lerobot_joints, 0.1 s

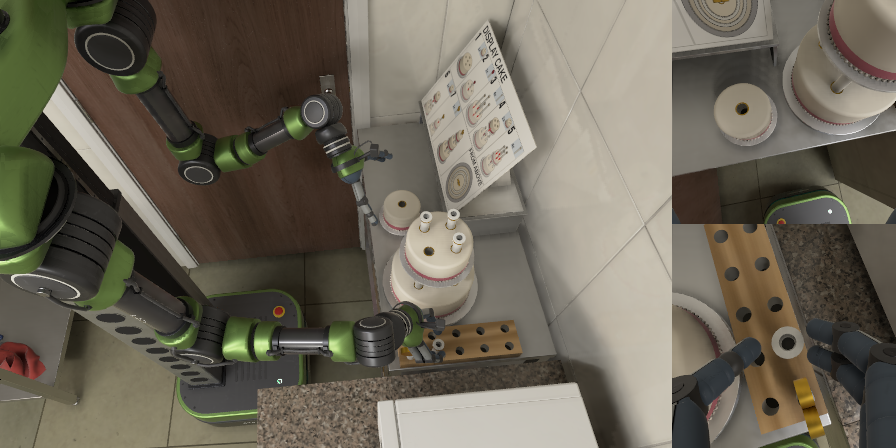R joints 9 5 97 41 -69 77, 628 -247 111, 56 -13 -82, -23 -97 0, 35, tips 0 -27 145, 12 25 147, -12 25 146. L joints -3 -1 121 47 -90 76, 548 95 230, 62 -17 -77, -26 -97 0, 126, tips 0 93 133, 12 -92 135, -12 -92 134. Torso joints 755. Base. Camera 462 -544 1164, -3 51 -86, 99 -7 -8
{"right_j1.pos": 9.2, "right_j2.pos": 4.5, "right_j3.pos": 96.7, "right_j4.pos": 40.7, "right_j5.pos": -69.4, "right_j6.pos": 77.4, "right_grip.pos": 28, "right_thumb_x.pos": 0.0, "right_thumb_y.pos": -26.6, "right_thumb_z.pos": 145.3, "right_index_x.pos": 11.5, "right_index_y.pos": 25.4, "right_index_z.pos": 147.1, "right_middle_x.pos": -11.5, "right_middle_y.pos": 25.2, "right_middle_z.pos": 146.5, "left_j1.pos": -3.3, "left_j2.pos": -0.9, "left_j3.pos": 121.3, "left_j4.pos": 47.0, "left_j5.pos": -89.6, "left_j6.pos": 76.4, "left_grip.pos": 100, "left_thumb_x.pos": 0.0, "left_thumb_y.pos": 93.1, "left_thumb_z.pos": 133.2, "left_index_x.pos": 11.5, "left_index_y.pos": -92.1, "left_index_z.pos": 134.5, "left_middle_x.pos": -11.5, "left_middle_y.pos": -92.5, "left_middle_z.pos": 134.3, "t1.pos": 754.6, "forward.pos": 0.0, "left.pos": 0.0, "turn_left.pos": 0.0}

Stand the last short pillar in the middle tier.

{"right_j1.pos": 9.2, "right_j2.pos": 4.4, "right_j3.pos": 95.2, "right_j4.pos": 41.1, "right_j5.pos": -68.2, "right_j6.pos": 76.2, "right_grip.pos": 27, "right_thumb_x.pos": 0.0, "right_thumb_y.pos": -25.6, "right_thumb_z.pos": 145.5, "right_index_x.pos": 11.5, "right_index_y.pos": 25.9, "right_index_z.pos": 147.0, "right_middle_x.pos": -11.5, "right_middle_y.pos": 25.3, "right_middle_z.pos": 146.5, "left_j1.pos": -3.3, "left_j2.pos": -0.9, "left_j3.pos": 121.3, "left_j4.pos": 47.0, "left_j5.pos": -89.6, "left_j6.pos": 76.4, "left_grip.pos": 100, "left_thumb_x.pos": 0.0, "left_thumb_y.pos": 93.2, "left_thumb_z.pos": 133.2, "left_index_x.pos": 11.5, "left_index_y.pos": -92.7, "left_index_z.pos": 133.7, "left_middle_x.pos": -11.5, "left_middle_y.pos": -92.4, "left_middle_z.pos": 134.3, "t1.pos": 754.6, "forward.pos": 0.1, "left.pos": 0.0, "turn_left.pos": 0.0}
